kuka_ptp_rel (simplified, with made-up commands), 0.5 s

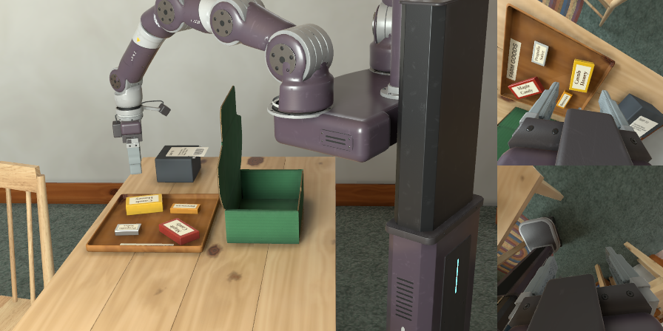R joints 72 17 24 105 0 35 -72, 174 -529 1078, 0 0 -100, 0 -100 0, 94. L joints 3 69 5 64 0 42 49, 579 214 923, 0 0 -100, 78 -62 0, 78. Torso joints 828. Base. Camera -708 1179 1520, 63 -68 -36, -75 -66 -5

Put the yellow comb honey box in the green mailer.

R: PTP_REL {A1 0.09, A2 0.02, A3 0.01, A4 -0.01, A5 0.04, A6 -0.02, A7 -0.12}
L: PTP_REL {A1 -0.09, A2 5.13, A3 0.22, A4 -3.98, A5 -0.02, A6 -1.39, A7 0.10}
